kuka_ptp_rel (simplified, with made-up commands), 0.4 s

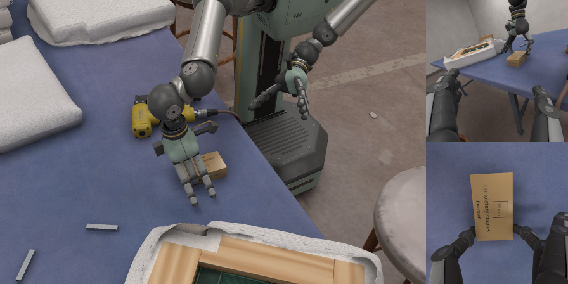R joints -52 139 -5 43 -54 76 95, 531 -658 31, 0 17 -98, 100 -6 -1, 59, tips 0 -44 145, 23 100 132, 0 33 147, -23 100 132. L joints 123 -19 -122 103 -3 -52 -145, 470 -359 73, 57 -80 -16, -80 -50 -32, 126, tips 0 76 145, 23 -74 147, 0 -74 147, -23 -74 147. Torso joints 457. Camera 1179 -935 812, -63 34 -70, 47 88 0

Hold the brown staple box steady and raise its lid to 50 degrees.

R: PTP_REL {A1 6.84, A2 -3.38, A3 5.66, A4 8.13, A5 -8.32, A6 -9.62, A7 3.51}
R: GRIP(40.9)
R: SET_thumb({thumb_x 0.0, thumb_y 13.3, thumb_z -1.0})
R: SET_index({index_x 0.0, index_y -10.1, index_z 8.5})
R: SET_middle({middle_x 0.0, middle_y -13.8, middle_z -3.6})
R: SET_ring({ring_x 0.0, ring_y -10.1, ring_z 8.5})
L: PTP_REL {A1 -2.35, A2 0.18, A3 0.84, A4 -1.66, A5 0.14, A6 0.54, A7 -2.69}
